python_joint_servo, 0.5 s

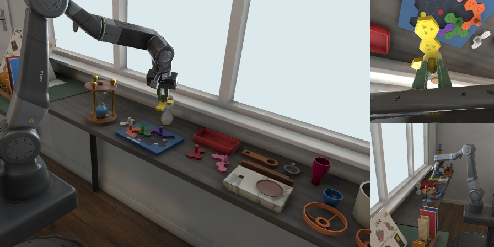R joints 21 23 79 20 62 -54, 551 -180 192, 37 19 -91, -44 90 1, 15. Torso joints 306. Base. Camera -320 -842 604, 77 48 -43, 57 -82 9
arm.servo_j([0.366, 0.401, 1.379, 0.356, 1.089, -0.944])
arm.gripper.move(0.015)
torso.move(0.306)
base.move(0.000, 0.000, 0.000)

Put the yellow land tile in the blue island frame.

arm.servo_j([0.413, 0.545, 1.482, 0.426, 0.873, -1.095])
arm.gripper.move(0.000)
